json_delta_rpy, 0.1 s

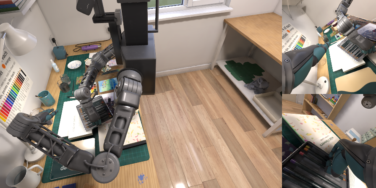R 283 191 799, 1 1 -100, -52 85 1, 5, tips 17 32 106, 18 61 108, 6 43 73, -10 41 65. L 450 331 991, -1 0 -100, -35 94 0, 30, tips 56 -104 74, 27 -143 97, 4 -154 102, -18 -145 98. Base. Camera -42 733 1678, 4 -67 -75, -100 -1 -5

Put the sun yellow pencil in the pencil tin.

{"right": {"position": {"x": -0.2, "y": -1.6, "z": 3.5}, "grip": 0.06}}
